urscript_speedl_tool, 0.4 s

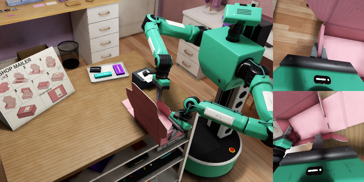R 149 883 1001, -5 96 -26, -39 22 90, 0. L 196 968 799, -46 83 -31, -56 0 83, 9. Base. Camera 1864, 2 64 77, 100 -3 0

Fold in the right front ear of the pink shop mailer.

speedl(in_tool([-0.158, 0.121, 0.032, -0.13, -0.41, 0.23]), a=5) # right
rq_move(255) # right
speedl(in_tool([0.000, 0.000, 0.000, 0.00, 0.00, 0.00]), a=5) # left
rq_move(242) # left
set_base([0.000, 0.000, 0.000])
